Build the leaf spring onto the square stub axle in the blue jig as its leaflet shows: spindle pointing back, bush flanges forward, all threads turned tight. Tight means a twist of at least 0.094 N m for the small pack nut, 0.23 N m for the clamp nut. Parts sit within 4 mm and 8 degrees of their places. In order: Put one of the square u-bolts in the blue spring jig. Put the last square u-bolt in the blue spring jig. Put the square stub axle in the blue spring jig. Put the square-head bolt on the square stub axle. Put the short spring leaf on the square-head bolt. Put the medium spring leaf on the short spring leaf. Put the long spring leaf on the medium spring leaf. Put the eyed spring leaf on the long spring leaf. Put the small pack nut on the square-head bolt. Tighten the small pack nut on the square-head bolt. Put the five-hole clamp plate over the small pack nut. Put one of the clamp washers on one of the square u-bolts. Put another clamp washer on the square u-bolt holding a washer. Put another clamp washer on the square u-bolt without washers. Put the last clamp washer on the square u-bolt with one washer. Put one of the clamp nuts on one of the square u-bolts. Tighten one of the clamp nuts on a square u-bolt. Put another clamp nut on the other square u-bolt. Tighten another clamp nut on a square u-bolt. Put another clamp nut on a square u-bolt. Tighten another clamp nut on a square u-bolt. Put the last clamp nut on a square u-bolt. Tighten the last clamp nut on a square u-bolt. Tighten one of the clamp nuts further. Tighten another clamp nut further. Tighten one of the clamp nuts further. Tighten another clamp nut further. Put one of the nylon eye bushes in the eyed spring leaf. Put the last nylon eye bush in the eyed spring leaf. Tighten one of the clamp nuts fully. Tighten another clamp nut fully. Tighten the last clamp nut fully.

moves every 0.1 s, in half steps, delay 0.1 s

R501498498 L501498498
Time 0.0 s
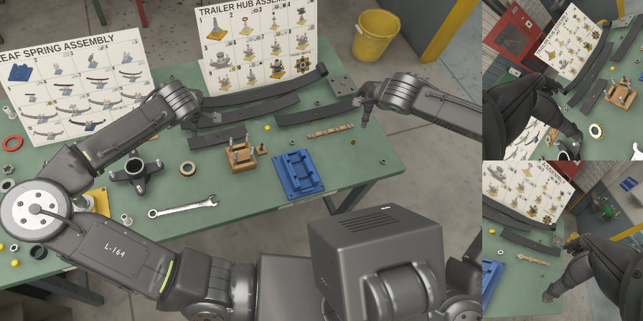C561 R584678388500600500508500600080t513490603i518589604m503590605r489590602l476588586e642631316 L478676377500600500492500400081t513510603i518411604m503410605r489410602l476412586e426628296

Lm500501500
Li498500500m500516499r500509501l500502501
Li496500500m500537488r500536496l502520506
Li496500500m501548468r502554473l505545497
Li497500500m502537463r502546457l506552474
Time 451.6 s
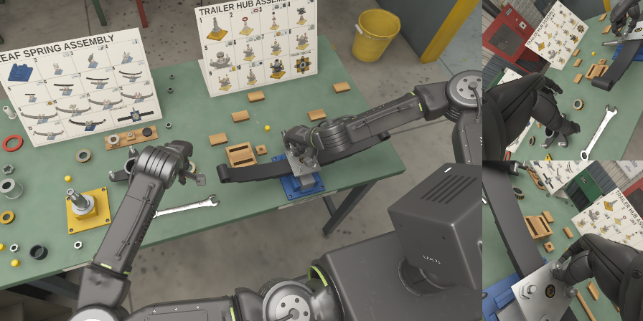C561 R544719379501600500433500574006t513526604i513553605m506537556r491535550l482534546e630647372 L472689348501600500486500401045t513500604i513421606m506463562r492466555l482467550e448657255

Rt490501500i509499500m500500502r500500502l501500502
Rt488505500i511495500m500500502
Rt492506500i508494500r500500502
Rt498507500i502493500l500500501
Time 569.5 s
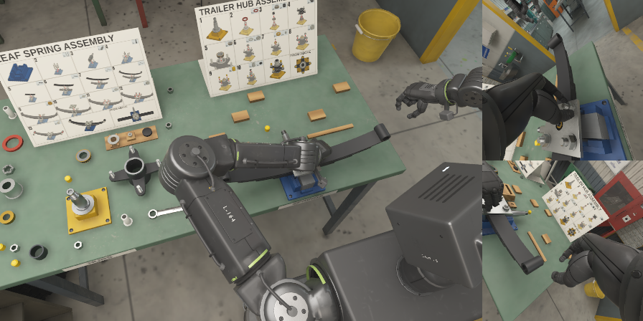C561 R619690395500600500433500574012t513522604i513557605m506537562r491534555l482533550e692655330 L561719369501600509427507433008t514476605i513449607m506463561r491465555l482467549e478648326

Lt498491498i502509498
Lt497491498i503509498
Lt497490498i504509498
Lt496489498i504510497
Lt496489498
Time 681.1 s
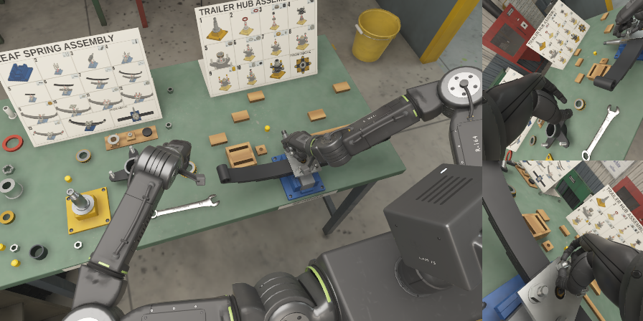C561 R544723378495600506442492581005t510527590i516552592m505538553r491536547l482535543e625643371 L471689349500600501487501401006t512474604i513448605m505464563r492466556l482467550e447654255

R504506499500518500500
R504506499500516500500
R504506499500514500500
R504506499500514500500
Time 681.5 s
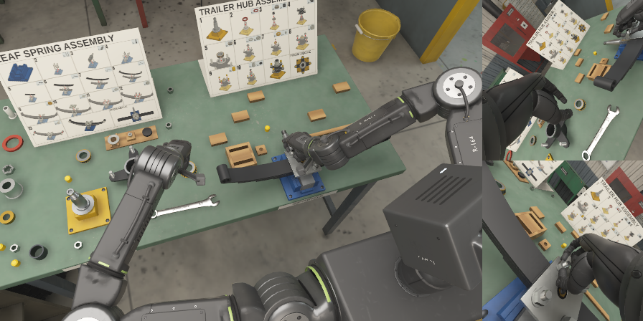C561 R544723378496600507449492586005t509527590i516552592m505538553r491536547l482535543e623644371 L471689349500600501487501401006t512474604i513448605m505464563r492466556l482467550e447654255

R504506499500514500500
R506506500500514500500t511524483
R506506500498514499500
R506506500498516499500
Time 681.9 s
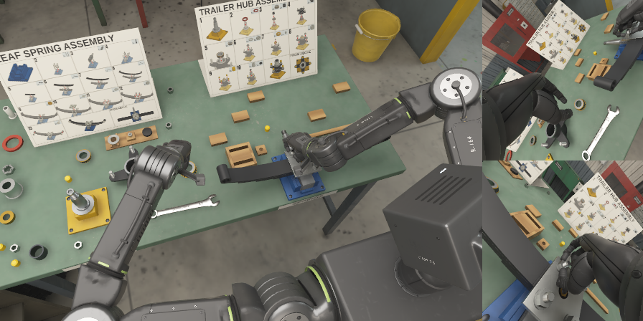C561 R544723378496600507455492589005t509527590i516552592m505538553r491536547l482535543e621645371 L471689349500600501487501401006t512474604i513448605m505464563r492466556l482467550e447654255

R506506500500516500500
R506506500500516500500
R506506500500514500500
R506506500500514500500t513524482i505476481
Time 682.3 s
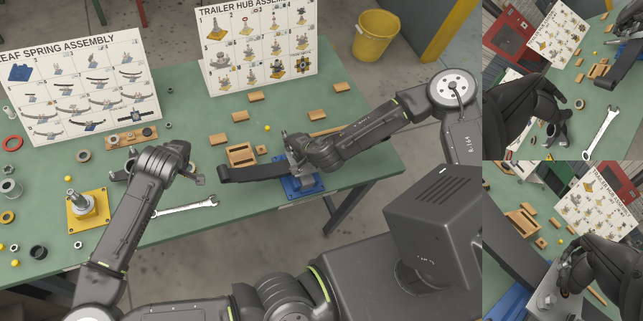C561 R544723378497600507461492592005t509527590i516552592m505538553r491536547l482535543e620645372 L471689349500600501487501401006t512474604i513448605m505464563r492466556l482467550e447654255

R506506500500514500500
R506506500500516500500e480496498
R506506500499516497500
R506506500499516497500e474490496
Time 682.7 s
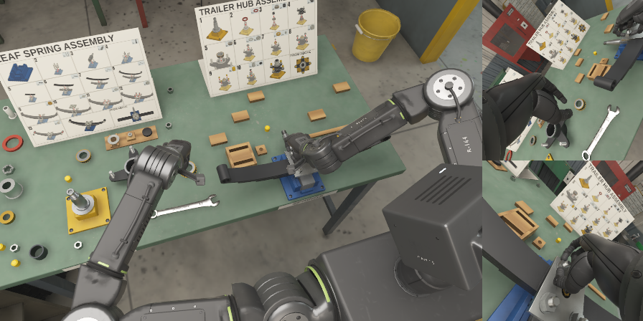C561 R544723378497600508468492594005t514526591i516552592m505538553r491536547l482535543e618645371 L471689349500600501487501401006t512474604i513448605m505464563r492466556l482467550e447654255

R509506499500522500500t498520486i505476481e470488495
R512502487500528500500t496505503i505478484e466490494
R514500483500532500500t496500509i504480486e464496493
R514500483500534500500t497500508i505479484e464496493
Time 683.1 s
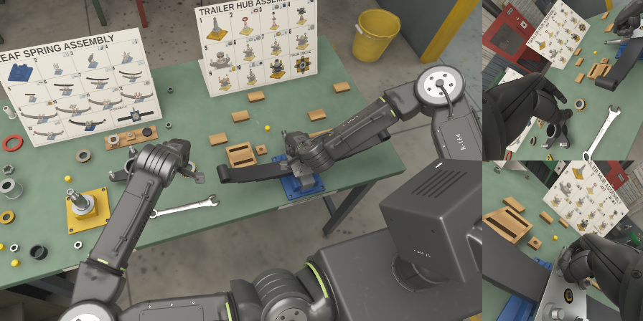C561 R543724380499600507480492598000t521551576i516543589m505538553r491536547l482535543e613643371 L471690350500600500487500401006t512474604i513448605m505464563r492466556l482467550e447654254

R513504485500534500500t498501503i505478481e456488488
R515504486500536500500t498503501i506476479e452482485
R515504486500536500500e448478479
R516504484500534500500e454482481
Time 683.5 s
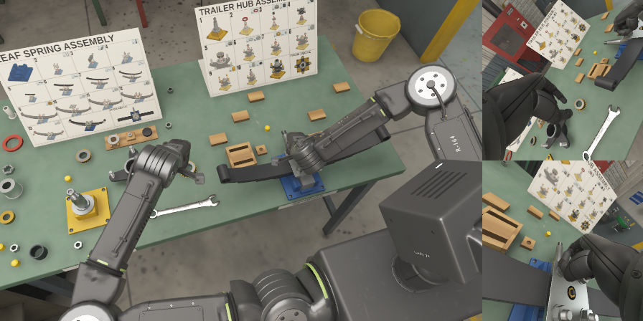C561 R543724380500600507501493600000t520552578i516543591m505538553r491536547l482535543e607640369 L471690350500600500487500401006t512474604i513448605m505464563r492466556l482467550e447654254

Re465488485
R516504484501512498500
hold
hold
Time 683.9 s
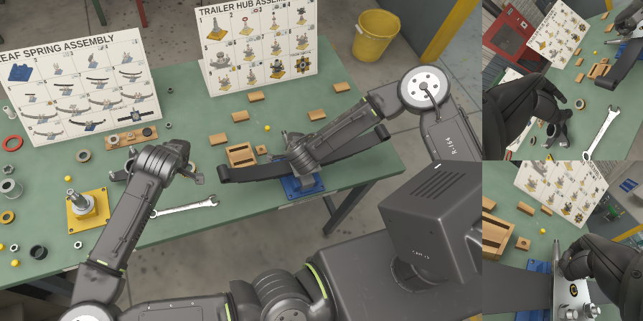C561 R543724380501600507513493599000t521552578i516543591m505538553r491536547l482535543e601637366 L471690349500600500487500401006t512474604i513448605m505464563r492466556l482467550e447654254

hold
R522504478t497500503i505480483l500500501e494498498
R525506472502500501500t496488509i502492493m500500503r500500502l501499502e493492496
R528506471t494476512i499508500m500498505r500498507l500499504e495492496
